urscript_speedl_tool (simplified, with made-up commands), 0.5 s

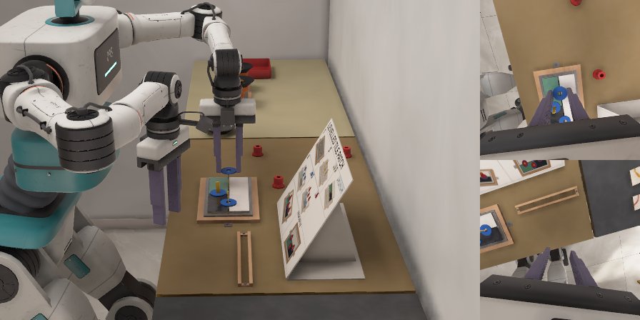R -153 711 1433, 0 100 0, -41 0 -91, 51. L -36 758 1769, 0 100 0, 100 0 1, 36. Base. Camera 822, 0 39 92, 100 1 0

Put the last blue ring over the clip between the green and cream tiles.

right: speedl(in_tool([0.000, 0.000, 0.000, 0.00, 0.00, 0.00]), a=5)
right: rq_move(154)
left: speedl(in_tool([-0.001, -0.001, 0.052, 0.00, 0.00, 0.00]), a=5)
left: rq_move(196)
set_base([0.000, 0.000, 0.000])
